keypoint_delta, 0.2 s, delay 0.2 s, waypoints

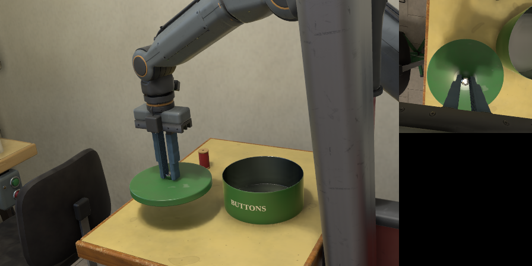R -117 520 1066, 1 100 -1, 87 -1 -49, 20. Camera 629, -3 37 93, 100 9 0

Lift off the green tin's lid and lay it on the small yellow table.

R493567499514500492479501512
